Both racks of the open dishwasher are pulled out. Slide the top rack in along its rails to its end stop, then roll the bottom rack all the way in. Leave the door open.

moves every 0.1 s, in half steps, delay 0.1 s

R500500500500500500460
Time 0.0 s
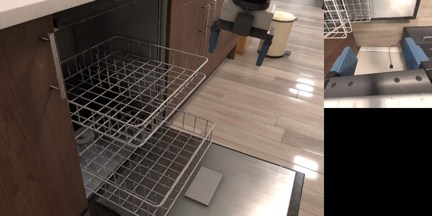C534 R544560396495599511592509463094e649393379

R501506506500500502460
R499518514499500506460
R497536530497502512500
R498552545498502518460
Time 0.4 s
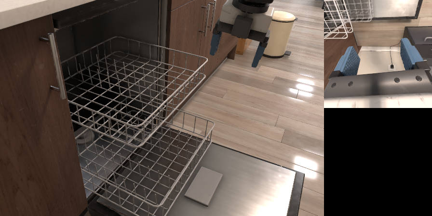C534 R544563398492599511592511463075e648393380

R500568555499502522460
R502578564499502524460
R501582568498502528460
R501584570499504531470
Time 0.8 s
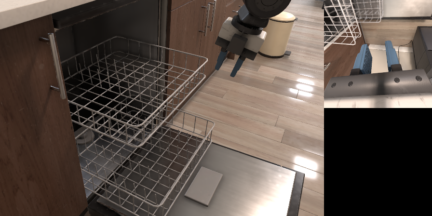C534 R544578410476597509588525461023e643399387

R499584567501504531500
R499584567503504531500
R497582571505504532500
R494580572506506530500
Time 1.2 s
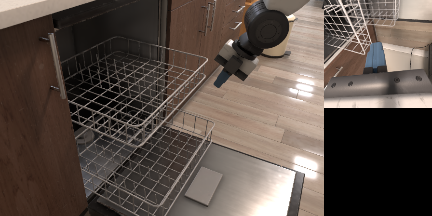C534 R544596425456589512579545459000e634410398

R488578573505508524500
R482574574503508515500
R469566575502506509500
R453558574503506507500
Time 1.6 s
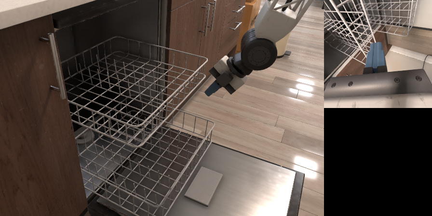C534 R540612441444581516570557456000e625425410

R443542565503506505500
R435524553501504504500
R440508540501502504500
R455504527502502502500
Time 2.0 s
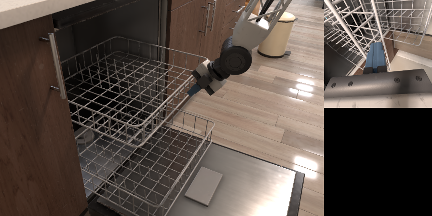C534 R528620454442579519566560455000e617437419

R460500522503502503500
R458500523
R442498532502500502500
R425500541503500505500e469526518
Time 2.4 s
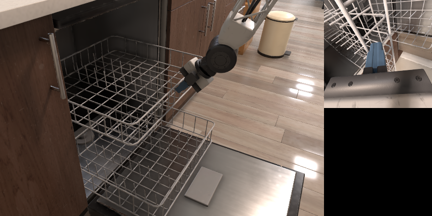C534 R518620459441578521565561455000e614441421

R414500546503502505500
R409500550503502505500
R405500551503502507500
R407500551503502507500
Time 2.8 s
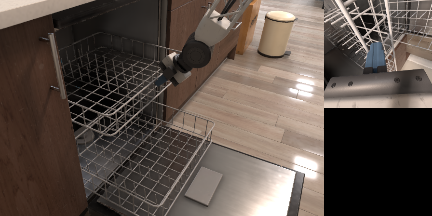C534 R500621470439576523563564456000e607449424

R407500551505502505500
R407500551505500505500
R412500548503500505500
R419500543503502505500
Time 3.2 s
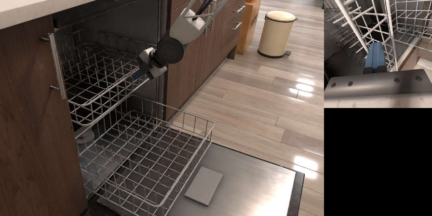C534 R479621481436572525560568457000e600460428

R435498535503502505500
R456500523
R477500513502500502500e486510507
hold
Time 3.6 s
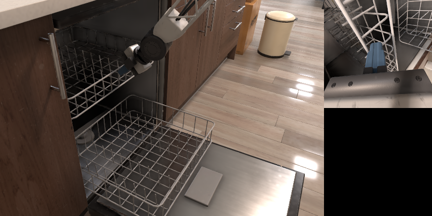C534 R467621487435571527558570458000e595469431

R500500502
hold
hold
R498500502
R493500503
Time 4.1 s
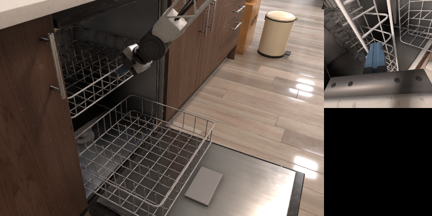C534 R466621488434570527557570458000e594469432

R493500505
R491500504
R491500504
R491500504
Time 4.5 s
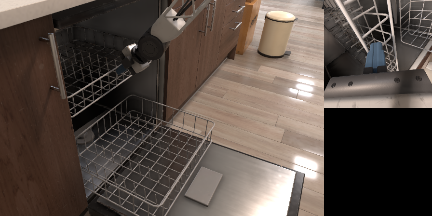C534 R465621489434570527557570458000e594470432

R490500506
R490500506
R490500506502500502500
R491500504
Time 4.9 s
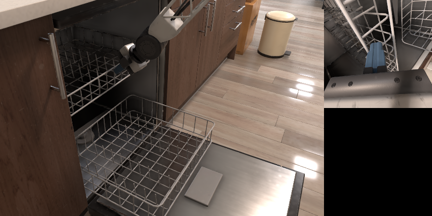C534 R463621490434570527557570458000e593471432

R500500500500500500500
hold
hold
hold
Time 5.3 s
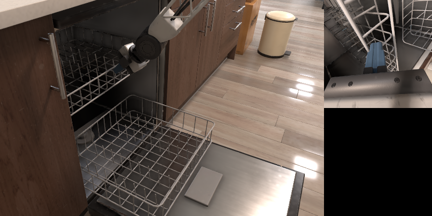C534 R463620490434570527557571458000e593471432

hold
hold
R507500497
R514502493
R528512484
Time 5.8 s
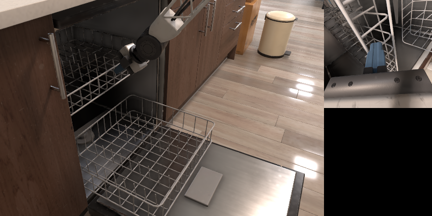C534 R464621489434570527557571458000e593471432

R544524475498500498500
R565536465497500495500
R579542458497500495500
R587550452497498495500
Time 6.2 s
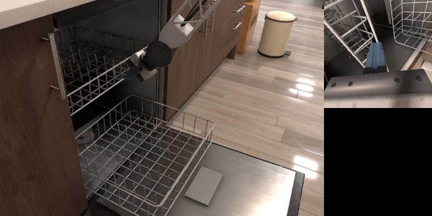C534 R475627483435571527558569457000e595468431

R587550452497498495500
R588554452495498495500
R587552452495498495500
R588556452
